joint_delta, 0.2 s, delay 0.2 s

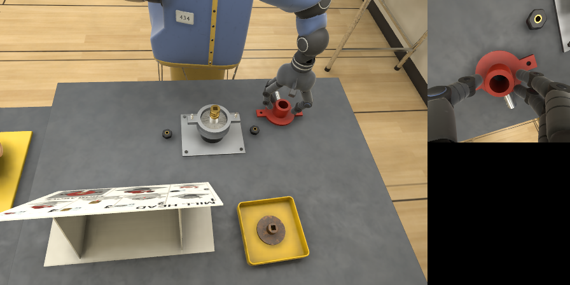R joints 132 -8 -103 109 -57 32 -36, 474 294 52, 0 1 -100, -37 -93 -1, 58, tips 0 -41 177, 15 40 178, -15 40 178. Torso joints 455. Base. Camera 1050 8 763, -51 6 -86, 0 100 7

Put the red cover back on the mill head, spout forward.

R500500500500500500500488t500507500i500495500m500495500 B500500500
